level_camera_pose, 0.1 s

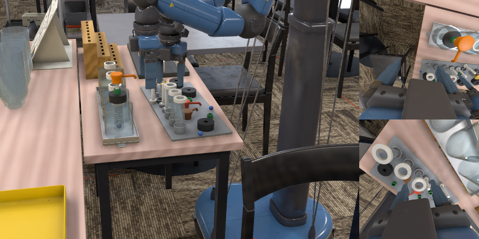R -26 560 1466, 0 100 0, -95 0 32, 58. L -83 476 1267, 0 100 0, -20 0 98, 94. Base. Camera 697, 0 43 90, 100 -1 0
R493640617500600500405500532058 L479619567500600500480500598094 B500500500

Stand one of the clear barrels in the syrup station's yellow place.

R494642617
